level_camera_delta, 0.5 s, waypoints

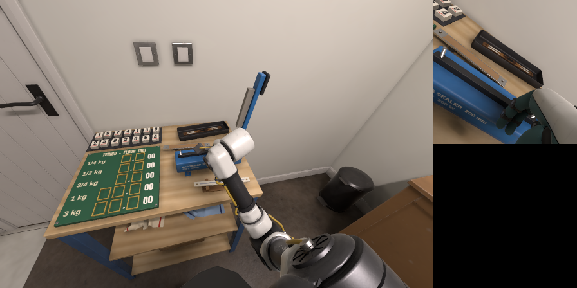R 34 471 427, -2 100 5, -18 -5 98, 28, tips 15 25 125, 23 68 125, 6 68 125, -10 40 66, -21 39 60. Base. Head -35 37. Camera 555, 4 67 75, 100 -5 0

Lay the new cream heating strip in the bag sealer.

R515529445494504498501t500500500i500500500r500501500l500500500 B500500500
